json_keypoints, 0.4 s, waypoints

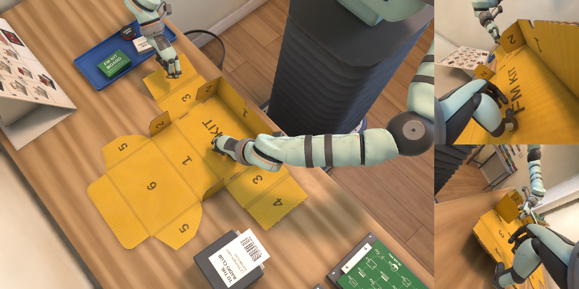R 518 -227 39, 23 11 -97, 5 99 13, 28, tips 12 11 90, 13 67 91, 5 37 63. L 553 53 0, 8 -8 -99, -30 95 -11, 5, tips 14 -27 89, 15 -52 92, 5 -37 62. Base. Camera 816 345 979, -25 -31 -92, -76 65 -1
{"right": {"points": [490.7, -240.6, 154.7, 517.2, -251.0, 35.7, 519.6, -203.7, 41.7], "thumb": [12.5, 11.4, 90.2], "index": [13.2, 66.8, 91.2], "middle": [5.5, 36.7, 62.6]}, "left": {"points": [542.6, 62.8, 119.4, 549.0, 64.7, -1.1, 556.4, 40.9, 1.6], "thumb": [14.3, -26.7, 89.2], "index": [14.8, -52.2, 91.6], "middle": [5.5, -36.5, 62.1]}, "base": [0.0, 0.0, 0.000]}

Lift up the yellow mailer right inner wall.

{"right": {"points": [491.9, -227.6, 177.0, 518.9, -218.4, 58.3, 519.6, -175.0, 70.4], "thumb": [12.8, 10.1, 90.7], "index": [14.0, 58.2, 91.3], "middle": [5.6, 36.6, 61.8]}, "left": {"points": [542.8, 63.1, 108.8, 548.9, 64.6, -11.8, 556.6, 39.7, -8.8], "thumb": [14.2, -25.5, 93.3], "index": [14.0, -52.3, 92.4], "middle": [5.4, -36.6, 61.8]}}
